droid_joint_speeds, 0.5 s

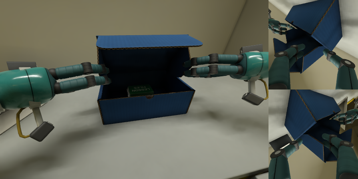R joints 70 95 -102 123 68 28 -56, 429 -225 942, 60 76 -27, -58 64 50, 55, tips 0 -39 145, 12 32 147, -12 35 147. L joints 95 59 -123 128 -52 -48 77, 433 27 938, 59 -78 -23, 60 61 -52, 51, tips 0 36 145, 12 -30 147, -12 -34 147. Torso joints 474. Base. Head -11 31. Camera 196 -18 1048, 84 -17 -52, -20 -98 0

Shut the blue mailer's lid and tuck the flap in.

[0.47, 0.33, -0.25, 0.05, -1.21, -0.29, 1.45, 0.38, 0.000, -0.002, 0.001, 0.000, 0.009, 0.000, 0.000, 0.007, 0.000, 0.34, 0.38, -0.10, 0.21, 0.33, 0.57, -0.04, 0.58, 0.000, -0.012, 0.003, 0.000, 0.000, 0.000, 0.000, 0.003, 0.000, 0.001, 0.000, 0.000, 0.000, 0.00, 0.00]
